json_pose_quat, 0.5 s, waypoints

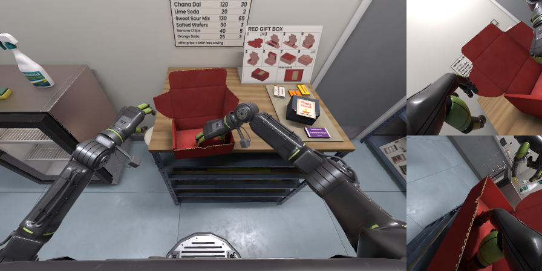R 508 -36 866, 20 4 -98, -9 100 2, 90, tips 13 -6 125, 21 100 125, 6 98 126, -10 41 63, -21 39 57. L 513 204 1000, 68 -14 -72, -62 40 -67, 46, tips 15 -16 124, 24 -78 125, 6 -77 126, -10 -40 66, -21 -39 60. Base. Head 0 52. Camera 93 2 1437, 62 0 -78, -1 -100 0
{"right": {"position": [0.508, -0.036, 0.866], "rotation": [0.103, -0.043, 0.994, 0.015], "gripper": 0.090, "thumb": [0.013, -0.006, 0.125], "index": [0.021, 0.100, 0.125], "middle": [0.006, 0.098, 0.126], "ring": [-0.010, 0.041, 0.063], "little": [-0.021, 0.039, 0.057]}, "left": {"position": [0.513, 0.204, 1.000], "rotation": [0.273, -0.484, 0.790, -0.258], "gripper": 0.046, "thumb": [0.015, -0.016, 0.124], "index": [0.024, -0.078, 0.125], "middle": [0.006, -0.077, 0.126], "ring": [-0.010, -0.040, 0.066], "little": [-0.021, -0.039, 0.060]}, "base": [0.000, 0.000, 0.000], "head": [-0.006, 0.901]}

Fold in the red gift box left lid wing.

{"right": {"position": [0.506, -0.041, 0.848], "rotation": [0.095, -0.047, 0.994, 0.015], "gripper": 0.087, "thumb": [0.015, -0.003, 0.125], "index": [0.023, 0.099, 0.126], "ring": [-0.010, 0.040, 0.063]}, "left": {"position": [0.534, 0.212, 1.005], "rotation": [0.270, -0.576, 0.700, -0.325], "gripper": 0.047, "index": [0.024, -0.078, 0.126], "little": [-0.022, -0.039, 0.060]}}
